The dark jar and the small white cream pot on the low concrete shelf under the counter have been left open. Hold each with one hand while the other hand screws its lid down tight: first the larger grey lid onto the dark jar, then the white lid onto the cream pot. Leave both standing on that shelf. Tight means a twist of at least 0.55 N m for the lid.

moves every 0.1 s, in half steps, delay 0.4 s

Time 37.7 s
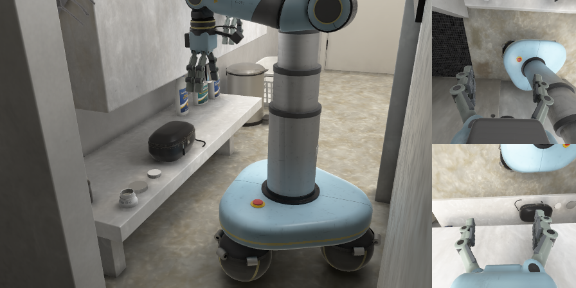C523 R516563640501600500460500408104e585529610 L492570515501600500540500592104e562519481

hold
R500502500 L500502500
R500510500e500510500 L500510500e500510500
R501522498e500522500 L503522499e500520500
R501532498e500534500 L503532499e500532500
R500540500e500540500 L500540500e500538500
R500550500e502544501 L500548500e500540500
R502558501e503544499 L500558500e500540500
R503552499e503544499 L503552499e500540500
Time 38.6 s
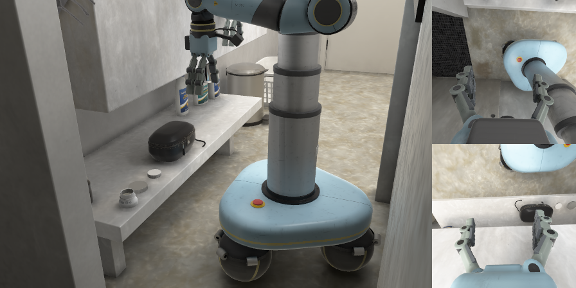C523 R516565640501600500460500408104e585531610 L492572515501600500540500592104e562520481

R500548500e500544500 L501548498e500542500
R500544500500500500500e497544501 L500544500500500500500e498542499
R500546500e499544502 L500546500e497542501
R500544500e500544500 L500544500e500540500
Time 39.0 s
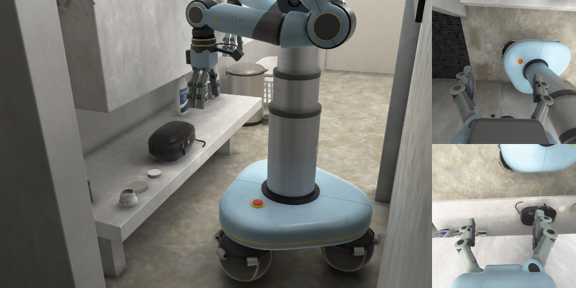C523 R516577640501600500460500408104e586542609 L492584515501600500540500592104e563531481

R500546500e500544500 L500546500e500540500
R500544500e500544500 L500542500e498540499
R500544500e500544500 L500542500e498540499
R500544500e500544500 L500544500e498538499
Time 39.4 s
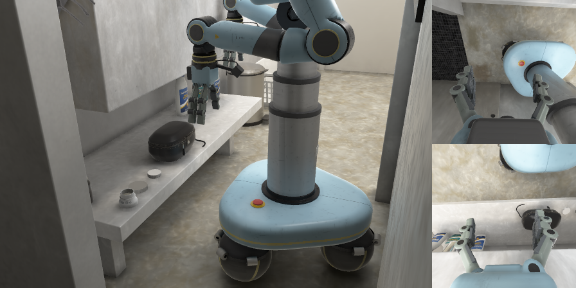C523 R516586640501600500460500408104e586551609 L492594515501600500540500592104e563539481

R500544500e500544500 L500546500e500538500
R500544500e500544500 L501544498e500538500
R500546500e500544500 L500546500e500538500
R500544500e500544500 L500544500e498538499
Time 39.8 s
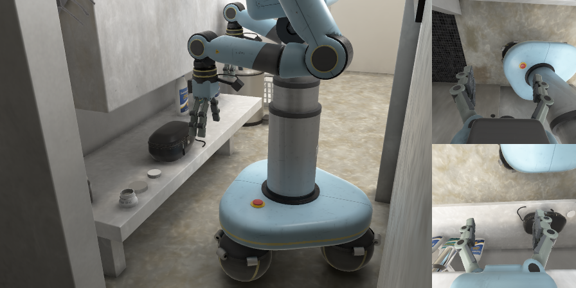C523 R516594640501600500460500408104e586558609 L492601515501600500540500592104e563545481

R500546500e500544500 L500546500e497538501
R500546500e500544500 L500546500e498538499
R500546500e500544500 L500546500e497538501
R500542500e500542500 L500542500e498538499
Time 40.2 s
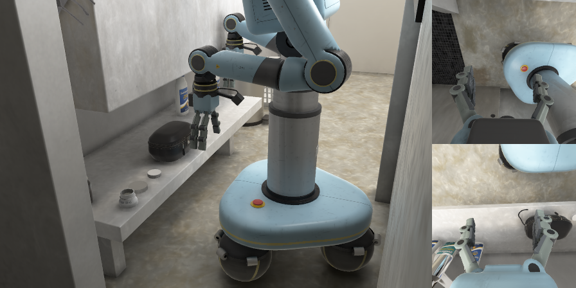C523 R516604640501600500460500408104e586567609 L492611515501600499540500592104e563553480

R500536500e497542501 L500536500e498536499
R500526500e497540503 L497526501e498532499
R498516499e497526501 L497516501e498522499
R497506501
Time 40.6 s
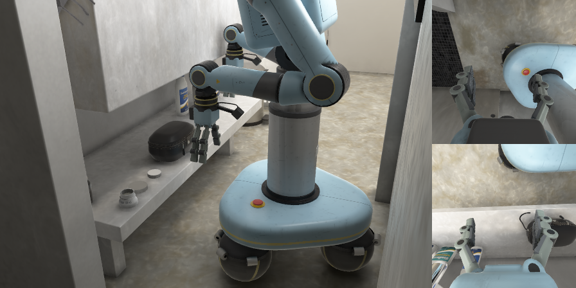C523 R516615640501600500460500408104e586578609 L492622515501600500540500592104e562563480

L500502500
hold
hold
hold
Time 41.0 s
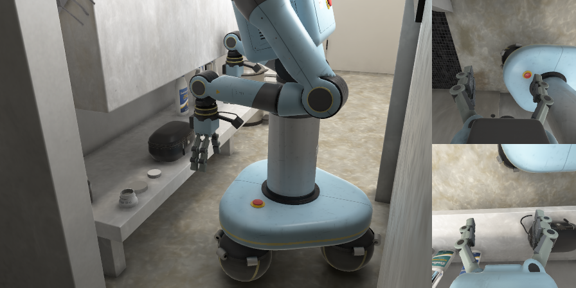C523 R516619640501600500460500408104e585584609 L492627515501600500540500592104e562567480

R497512479487516505500 L469504501505500509500
R492524456473532510500 L434508500509498519500
R488536440465542510500 L402512499513498530500
R487540432458548509500 L386512498515498535497
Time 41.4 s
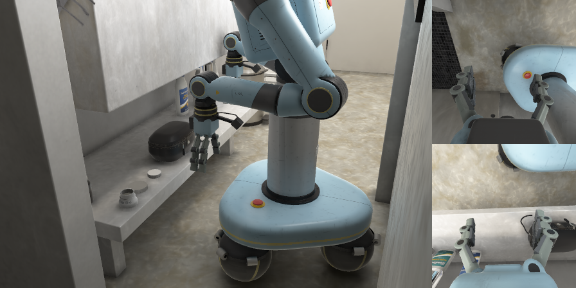C523 R516619640501600500460500408104e585584609 L492627515501600500540500592104e562567480

R485542427453550507500 L377512498515500538500
R483542426451550502500 L375512499515500540500
R483542426449550496500 L376514498515500540500
R482542425446548493500 L376512496514500537500
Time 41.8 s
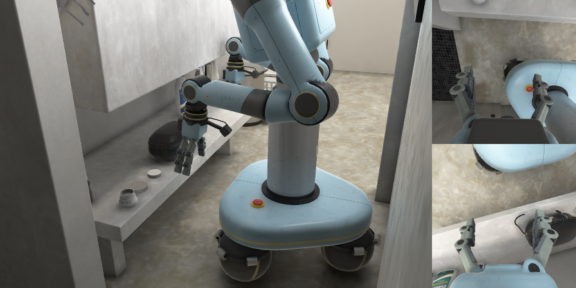C523 R514626629492597479438479424104e591582612 L474629515483598507539500592102e550568468

R481542427445546490500 L378510497512500532500
R480542429445542486500 L378508497511500529497
R479542431445540481500 L378506497510500527500
R476542432444538478500 L379504495510500522500
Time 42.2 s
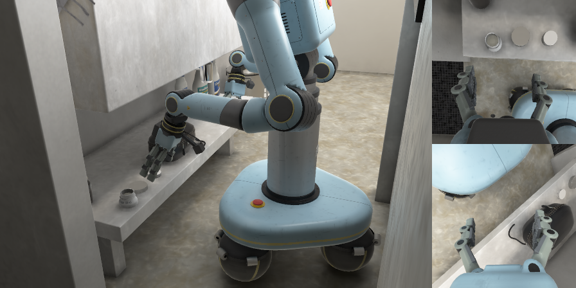C523 R510635614481586452417460461104e594581612 L449632515459590517539501592101e536569460

R474542433445534477500 L381506496508500517500
R473542435444530474497 L387508496507502514500
R472542436443526471500 L407514501504502511500
R471544438442524469500 L430516503504500506500
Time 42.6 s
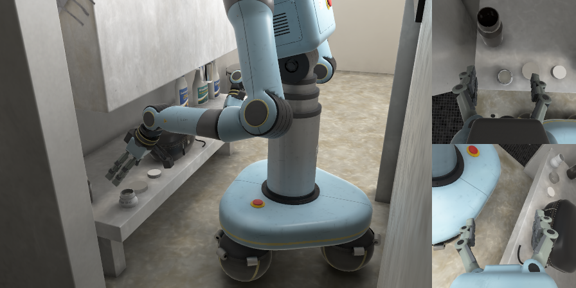C523 R506643600474565429407465502104e590582610 L424634515444579523539500592098e522573461

R468542441443520467500 L463512505
R468542446445516466500
R473534454454510472500 L500500500
R480526467464506477500
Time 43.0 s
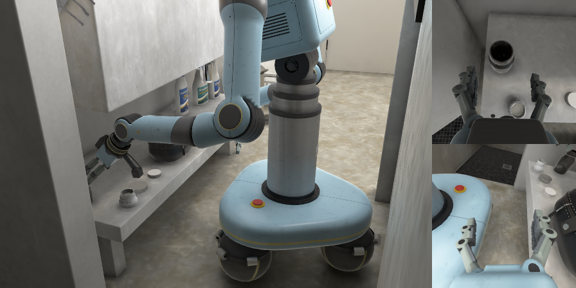C523 R500652586468539414405490530101e578585610 L404636515439574527540500592098e510576467

R488512483482502487500
R494504493
hold
hold
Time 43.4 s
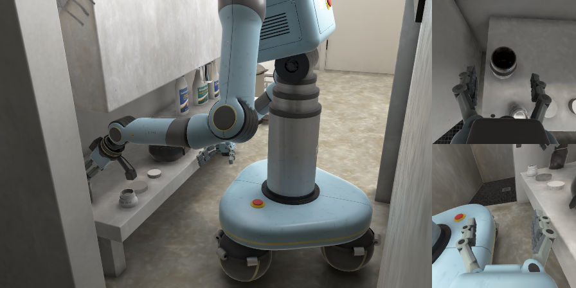C523 R495659577466515407409521536101e559587615 L403637515439574527540500592098e508577468

R502500501500500500500 L487516505
L473530510
L465538515
L465538515
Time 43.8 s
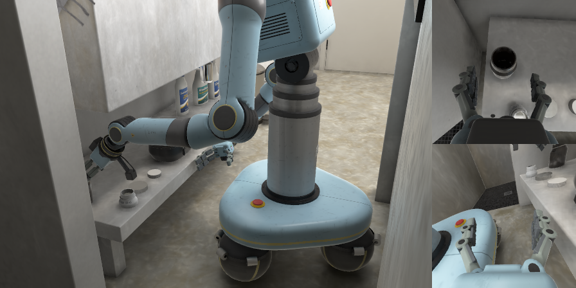C523 R494660576466513407410524536101e556587615 L403637515439574527540500592098e508577468

L469534514
L475528511
L487516505
hold
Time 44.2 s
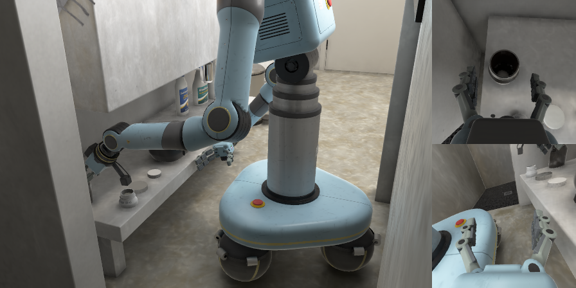C523 R494660576466513407410524536101e556587615 L396644517439574527540499592098e503580476

hold
L500498500500500500460
L500500500500500500460
L500500500500500500460
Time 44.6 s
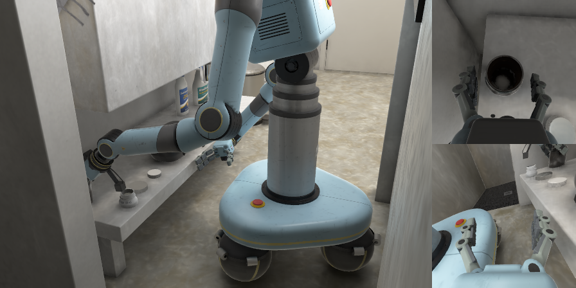C523 R494660576466513407410524536101e556587615 L393648519439574527540500592098e500581480

L500500500500500500464
L500498500
hold
hold
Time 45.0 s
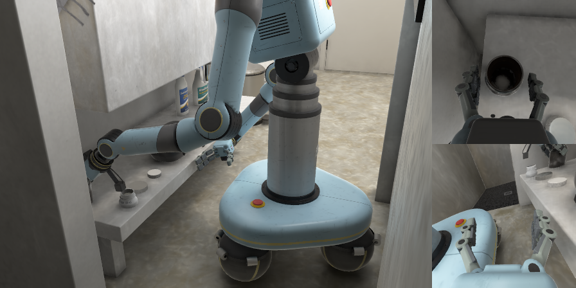C523 R494660576466513407410524536101e556587616 L393648519439574527540500592078e500581480

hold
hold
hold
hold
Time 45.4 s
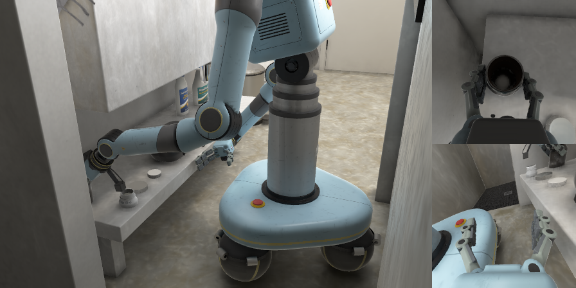C523 R494660576466513407410524536101e556587616 L393648519439574527540500592069e500581480

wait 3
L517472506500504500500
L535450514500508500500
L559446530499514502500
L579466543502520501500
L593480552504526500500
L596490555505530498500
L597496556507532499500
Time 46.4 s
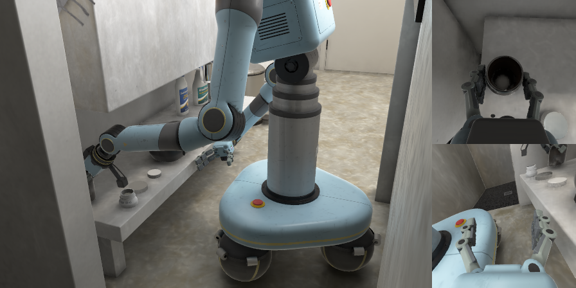C523 R494660576466513407410524536101e556587616 L398642521439574529543500590070e505581476

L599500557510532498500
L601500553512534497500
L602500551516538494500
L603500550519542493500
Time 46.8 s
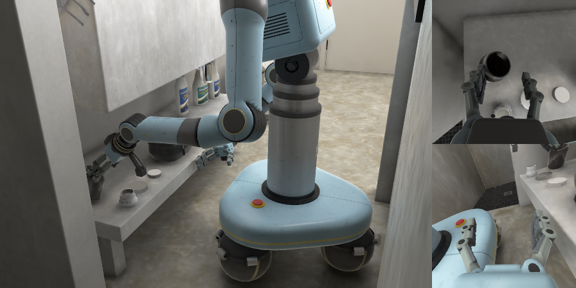C523 R494660576466513407410524536101e556587616 L416638531446573541558498581071e518580474

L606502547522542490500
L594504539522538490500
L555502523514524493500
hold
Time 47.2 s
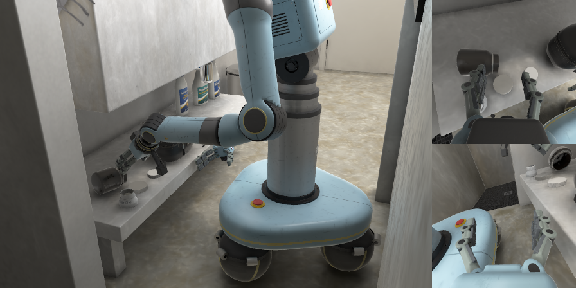C523 R494660576466513407410524536101e556587616 L436638541459570558576490564061e529578473

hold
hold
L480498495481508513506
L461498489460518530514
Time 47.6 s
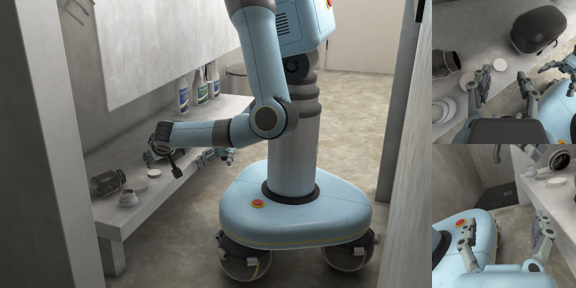C523 R494660576466513407410524536101e556587616 L451638548476564573587480546054e532578473

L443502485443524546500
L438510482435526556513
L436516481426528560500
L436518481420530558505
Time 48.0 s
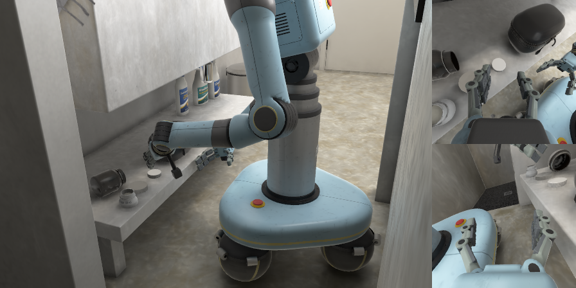C523 R494660576466513407410524536101e556587616 L448638547475569568589489544057e530579474

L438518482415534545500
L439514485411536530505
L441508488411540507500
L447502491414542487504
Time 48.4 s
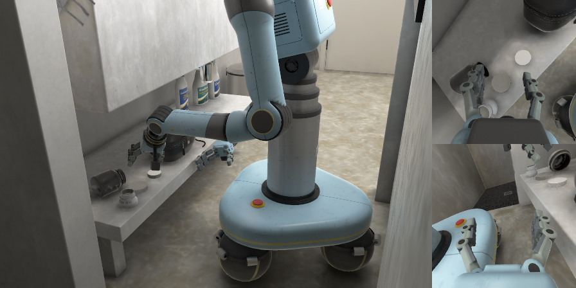C523 R494660576466513407410524536101e556587616 L436641544457581540590540518076e532584490

L449498492421540470500
L456500491430536461500
L465506490449526463500
L475512493467518471500
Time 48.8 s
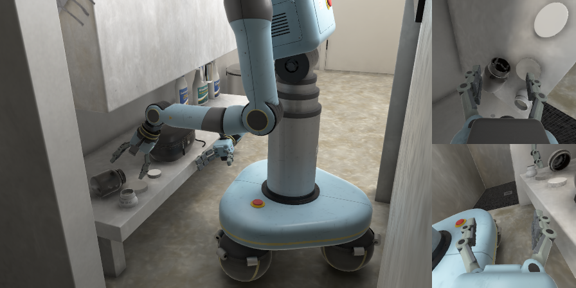C523 R494660576466513407410524536101e556587615 L424644541450586503580548465086e522587511

L485510493483510484500
L495502497494504493503
hold
hold
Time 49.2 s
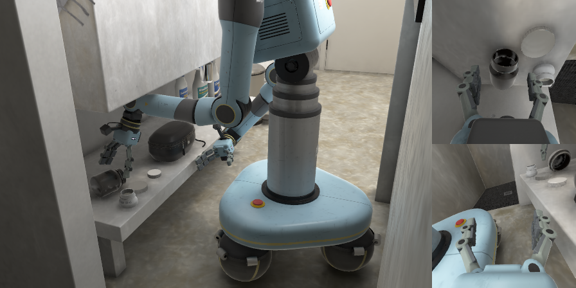C523 R494660576466513407410524536101e556587615 L415645539469591474575507434088e503586522

hold
hold
hold
L496514494500498500500
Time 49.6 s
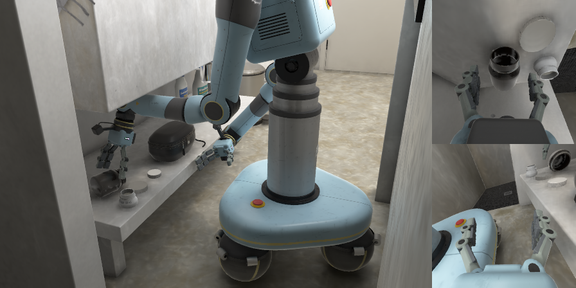C523 R494660576466513407410524536101e556587616 L414646538473591470573500432091e501585523

L490530489500496500500
L488534488
L492528490
L496516494
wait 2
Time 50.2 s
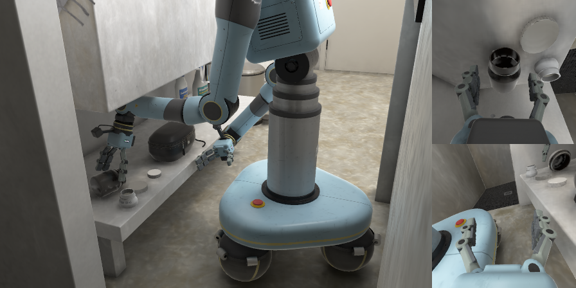C523 R494660576466513407410524536101e556587616 L412650537473591470574500433091e498585522

L500498500500500500463
hold
hold
hold
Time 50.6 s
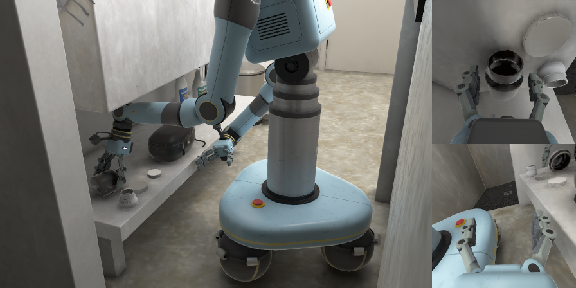C523 R494660576466513407410524536101e556587616 L412653536473591470574500433091e498585521

hold
hold
hold
hold
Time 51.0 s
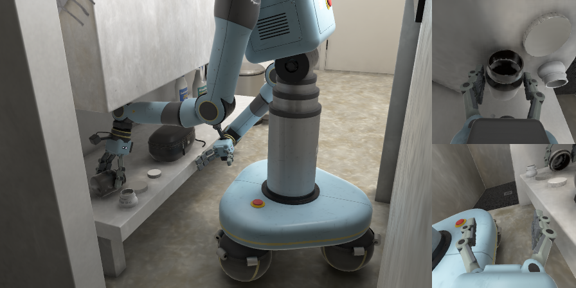C523 R494660576466513407410524536101e556587616 L412653536473591470574500433068e498585521

L514474502509496509500
L532452508521490516500
L556446517540482527500
L572454525556474532500
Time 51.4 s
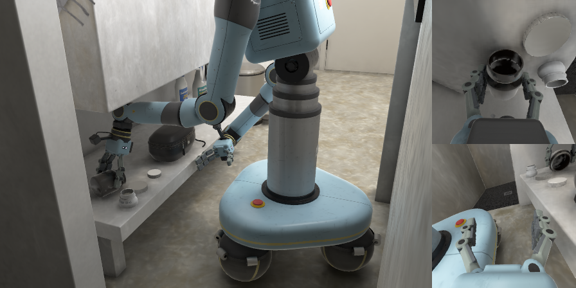C523 R494660576466513407410524536101e556587616 L412653536473591470574500433068e498585521

L584464528568468534500
L587472531574468530500
L588482534578468523500
L591486536581470515500
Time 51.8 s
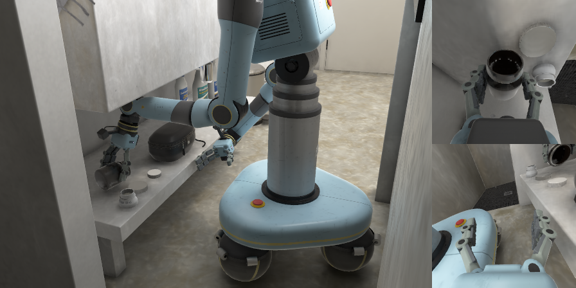C523 R494660576466513407410524536101e556587616 L420645538463592486578523442068e517587514

L595490537583472505500
L598494536585476493500
L599500535584478475500
L599508533580482460500
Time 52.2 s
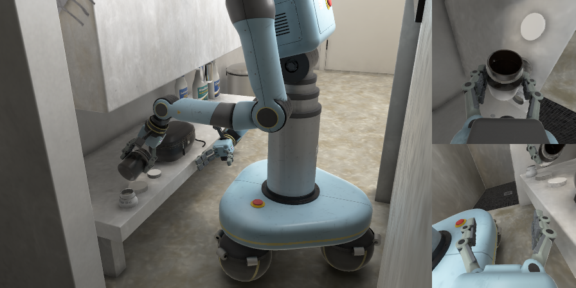C523 R494660576466513407410524536101e556587616 L437639545445581521580558483068e544582502

L596516531576488449500
L590524530574490444500
L584532528574492444500
L580536526574492446500
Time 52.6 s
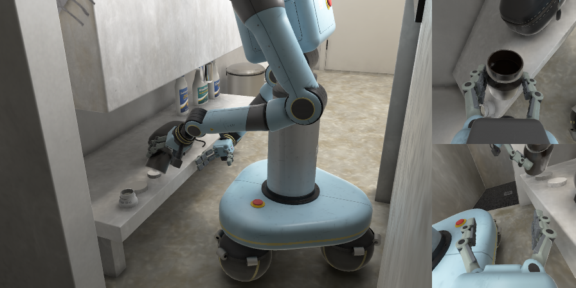C523 R494660576466513407410524536101e556587616 L455638552444566549582551525068e556575495

L572542529569492450500
L565548532562494456500
L547546533543496469500
L529536527524498482500
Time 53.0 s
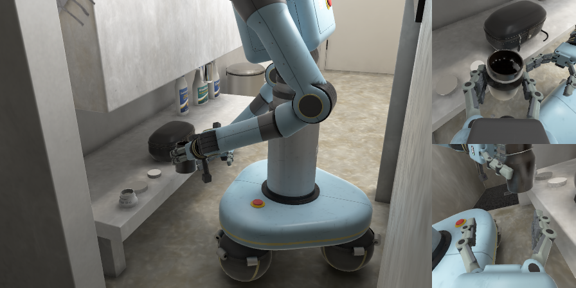C523 R494660576466513407410524536101e556587616 L475644559462547579588491548068e557573487

L514520517
L506508507
hold
hold
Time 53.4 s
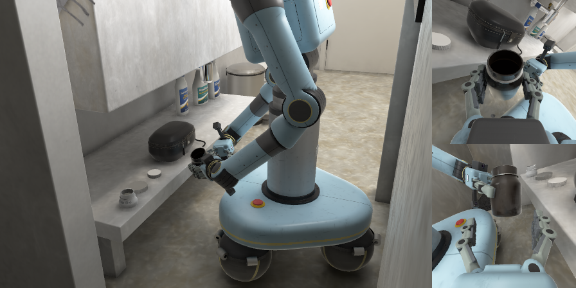C523 R494660576466513407410524536101e556587615 L487653565467524591578452541068e551578494

hold
R493502481
R484504464
R481506456
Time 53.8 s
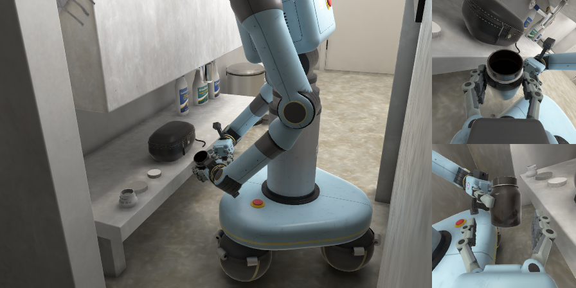C523 R494660576466513407410524536101e556587615 L488655567468523592577450540068e550578495

R486506463
R492502479
R497500492
hold
R500500500500500500460
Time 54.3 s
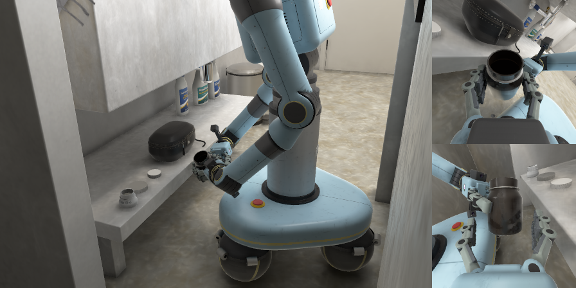C523 R491661569466513407410524536101e551586613 L488655567467523592577450540068e550578495

R500500500500500500460
R500500500500500500460
R502500501500500500464
hold
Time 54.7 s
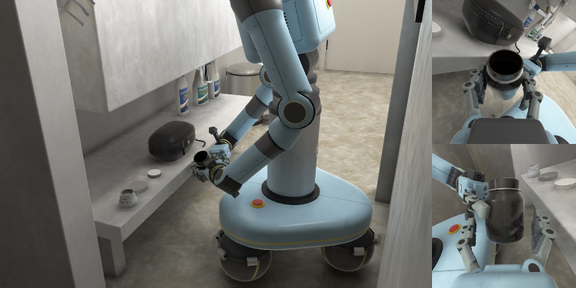C523 R491661567466513407410524536101e551586612 L488655567468523592577450540068e550578495

hold
hold
hold
hold
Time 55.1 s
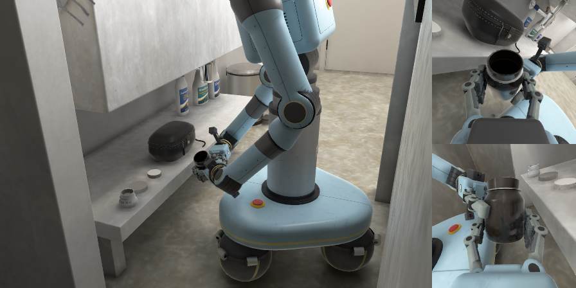C523 R490661567466513407410524536070e550586613 L488655567468523592577450540068e550578495

hold
L498500499500500500522
hold
R500498500
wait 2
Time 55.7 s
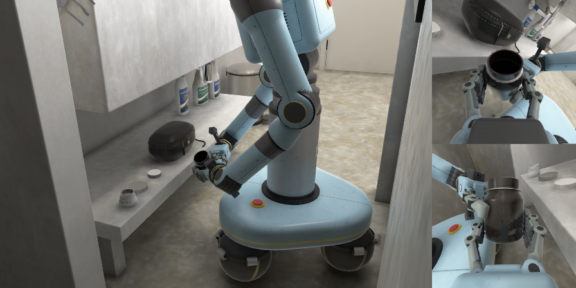C523 R490661567467513407410524536069e550586613 L488655567468523592577450539068e550578495

hold
hold
hold
hold
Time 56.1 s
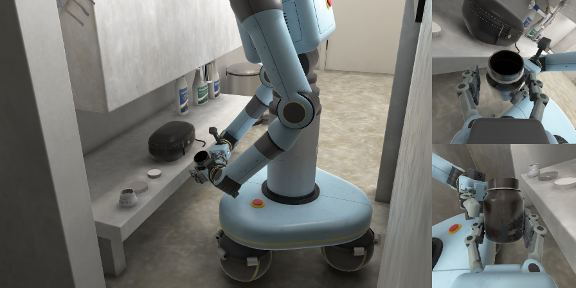C523 R490661567466513407410524536069e551586612 L488655567468523592577450539090e550578495

hold
L502500501
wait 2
L500500500
hold
L501498494
L506490472499498497500
L512482446496498489500
L505468423488496468500
L490456416482492448497
L476456434479486442500
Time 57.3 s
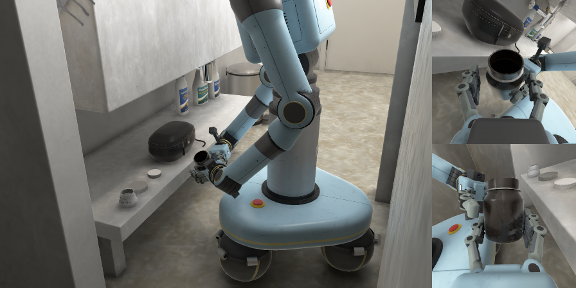C523 R490661567466513407410524536069e550586612 L488654565468523592576449540090e551578493

L466466458479484442500
L460474473478480443500
L455484479476474443500
L451492482473470444500
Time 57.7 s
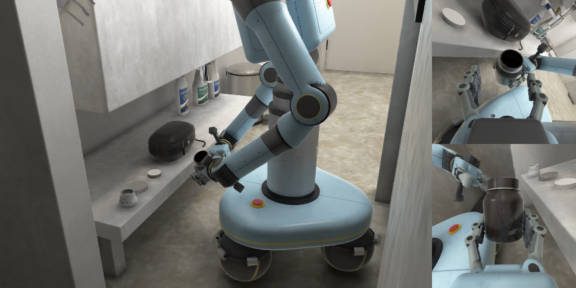C523 R490661567466513407410524536069e550586613 L487647549474543586556434550087e557569476

L442510482471462445497
L431532482467450443500
L420548483465440446497
L412552486463436452500
